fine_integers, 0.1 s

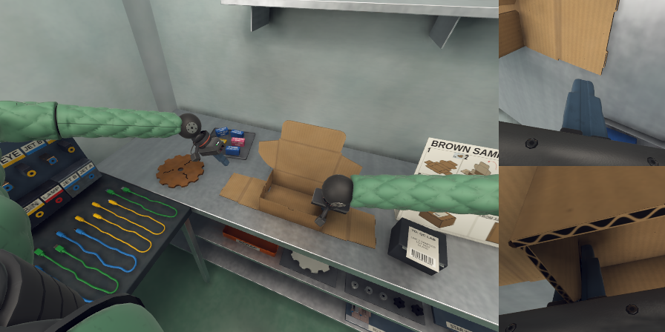R 656 -87 24, 41 -3 -91, 7 100 0, 3. L 699 326 90, 19 -52 -83, 20 85 -49, 0. Base. Camera 139 30 658, 69 24 -69, 33 -95 0
65577,-8664,2446,933,27216,-160,254,69879,32644,8973,2083,27932,-7711,0,0,0,0

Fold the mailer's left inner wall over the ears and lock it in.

65601,-8700,1951,939,27068,-121,0,69899,32651,8959,2075,27931,-7713,23,3,-1,-5
